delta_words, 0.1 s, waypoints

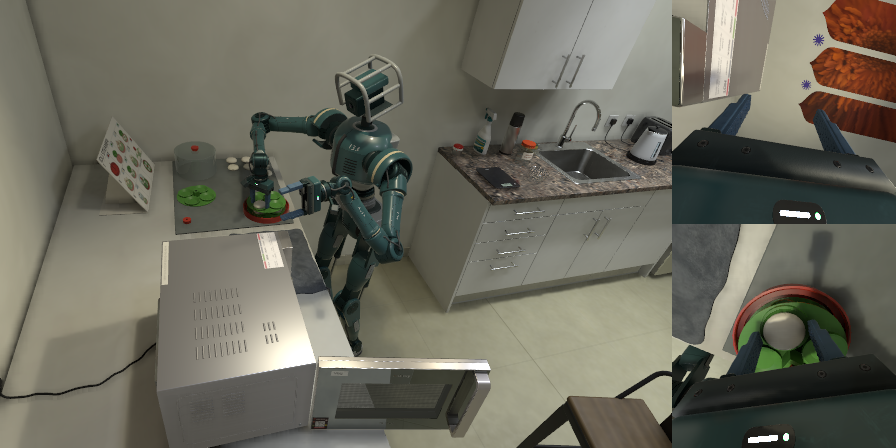R -214 1079 1585, 1 100 0, -89 1 45, 65. L -76 748 1101, -83 9 -55, -9 -100 -3, 88. Base. Camera 2056, 7 59 81, 99 -11 0

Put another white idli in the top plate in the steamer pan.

R left 1 up 34 away 3 tipaway 0 L right 1 tipnear 1 B500500500
